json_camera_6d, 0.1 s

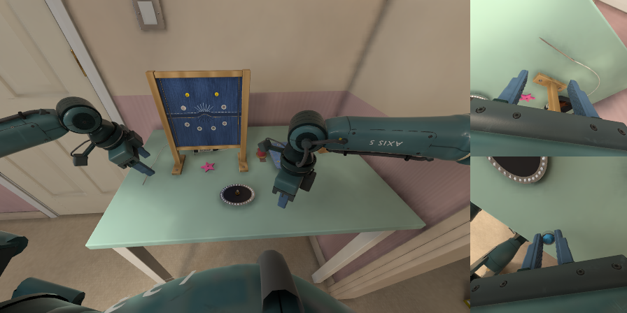R 130 113 432, 1 76 65, 54 -55 64, 21. L -275 20 511, 22 50 84, -47 -70 54, 68. Base. Camera 434, 0 -75 -66
{"right": {"position": [0.130, 0.113, 0.432], "rotation": [-0.842, -0.349, 0.412, 0.540, -0.552, 0.636], "gripper": 0.021}, "left": {"position": [-0.275, 0.020, 0.511], "rotation": [-0.856, 0.511, -0.083, -0.468, -0.696, 0.544], "gripper": 0.068}, "base": [0.000, 0.000, 0.000]}

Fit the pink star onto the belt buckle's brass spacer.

{"right": {"position": [0.130, 0.113, 0.432], "rotation": [-0.842, -0.349, 0.412, 0.540, -0.552, 0.636], "gripper": 0.000}, "left": {"position": [-0.242, 0.036, 0.499], "rotation": [-0.992, 0.122, 0.026, -0.092, -0.858, 0.505], "gripper": 0.068}, "base": [0.000, 0.000, 0.000]}
